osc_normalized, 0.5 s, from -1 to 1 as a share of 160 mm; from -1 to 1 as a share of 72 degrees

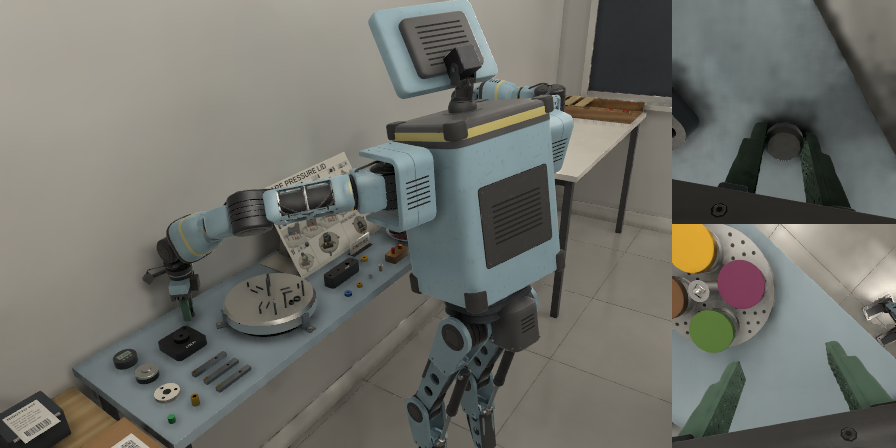R 466 -482 200, -4 -9 -100, -94 34 0, 72. L 413 671 15, -1 1 -100, 86 -51 -1, 30. Base. Camera -953 1033 895, 76 -49 -43, -57 -82 -7

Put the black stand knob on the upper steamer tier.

[0.000, 0.000, 0.000, 0.000, 0.000, 0.000, -0.31, 0.001, -0.030, 0.246, 0.001, 0.001, 0.013, 0.60, 0.000, 0.000, 0.000]
